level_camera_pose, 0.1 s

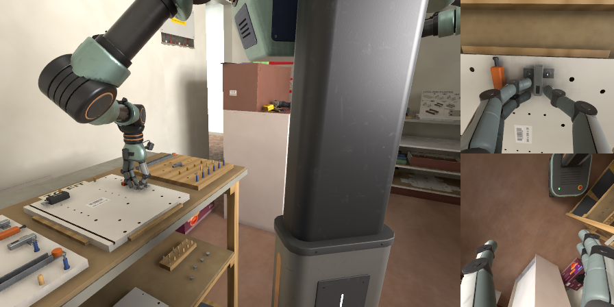R 495 113 945, 0 100 0, -99 0 -17, 126, tips 0 -75 146, 12 74 147, -12 74 147. L -317 343 785, -4 100 2, 87 5 -49, 19, tips 0 18 145, 12 -17 146, -12 -17 147. Base. Camera 393, 0 29 96, 100 0 0
R624528486500600500401500483126t500500500i500500500m500500500 L421586446496600502587505451019t500500500i500500500m500500500 B500500500

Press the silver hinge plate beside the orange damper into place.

L421584447496600502587504451020i500499500m500499500
